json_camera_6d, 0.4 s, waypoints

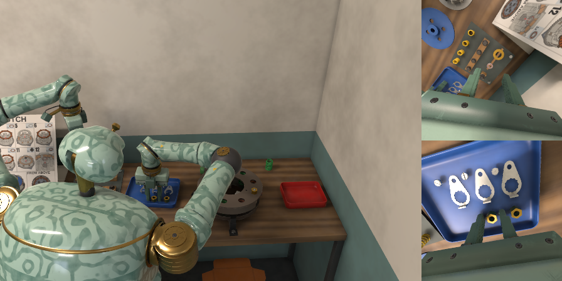R -206 206 1452, -2 83 55, 100 5 -4, 30. L -473 5 1419, -2 83 55, -45 -50 74, 44. Base. Camera 991, 2 -84 -55
{"right": {"position": [-0.206, 0.206, 1.452], "rotation": [0.062, -0.549, 0.834, 0.998, 0.050, -0.041], "gripper": 0.030}, "left": {"position": [-0.473, 0.005, 1.419], "rotation": [-0.891, 0.240, -0.385, -0.453, -0.499, 0.738], "gripper": 0.044}, "base": [0.000, 0.000, 0.000]}

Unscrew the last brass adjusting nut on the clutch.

{"right": {"position": [-0.205, 0.172, 1.429], "rotation": [0.062, -0.550, 0.833, 0.998, 0.050, -0.041], "gripper": 0.030}, "left": {"position": [-0.473, 0.005, 1.419], "rotation": [-0.891, 0.239, -0.386, -0.454, -0.500, 0.738], "gripper": 0.044}, "base": [0.000, 0.000, 0.000]}
